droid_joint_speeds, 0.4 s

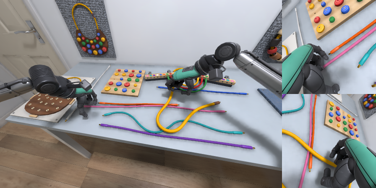R joints 81 39 -54 95 86 -75 -25, 574 -74 55, 0 0 -100, 32 95 0, 16, tips 17 25 106, 17 69 108, 6 43 74, -10 40 66, -21 39 59. L joints 53 89 -39 130 68 -71 48, 462 313 19, -19 -1 -98, -98 -7 19, 46, tips 14 -5 121, 15 -88 122, 7 -44 74, -10 -40 66, -21 -39 59. Torso joints 125. Base. Head 10 27. Camera 217 16 379, 70 16 -69, 17 -98 -5

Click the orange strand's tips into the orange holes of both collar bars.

[0.00, 0.00, 0.00, 0.00, 0.00, 0.00, 0.00, 0.84, 0.000, 0.000, 0.000, 0.000, 0.000, 0.000, 0.000, 0.000, 0.000, 0.000, 0.000, 0.000, 0.000, 0.000, 0.000, -0.04, 0.28, -0.05, 0.21, 0.06, 0.19, 0.12, 0.52, 0.000, 0.000, 0.000, 0.000, 0.000, 0.000, 0.000, 0.000, 0.000, 0.000, 0.000, 0.000, 0.000, 0.000, 0.000, 0.000, 0.000, 0.000, 0.000, 0.00, 0.00]
